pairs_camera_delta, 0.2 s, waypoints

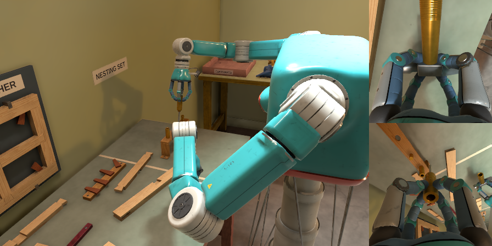R -19 -101 1222, -6 98 21, -14 20 -97, 14, tips 0 -13 121, 14 0 121, 0 14 121, -14 0 121. L 15 203 981, 7 82 57, 85 -35 40, 27, tips 0 21 122, 22 0 122, 0 -20 121, -21 0 121. Base. Camera 1482, -4 -89 -45

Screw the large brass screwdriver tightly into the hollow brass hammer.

R: position x=+6 y=+1 z=-22 rotation rx=-3.3 ry=-18.8 rz=-1.4 grip=-14 thumb thumb_x=+0 thumb_y=+26 thumb_z=-21 index index_x=-38 index_y=+0 index_z=-35 middle middle_x=+0 middle_y=-38 middle_z=-35 ring ring_x=+37 ring_y=+0 ring_z=-34 | L: position x=-12 y=-8 z=+6 rotation rx=+6.3 ry=+0.6 rz=-0.6 grip=-15 thumb thumb_x=+0 thumb_y=-29 thumb_z=-20 index index_x=-40 index_y=+1 index_z=-32 middle middle_x=+1 middle_y=+37 middle_z=-29 ring ring_x=+38 ring_y=+1 ring_z=-30 | base forward=+0 left=+0 turn_left=+0.0
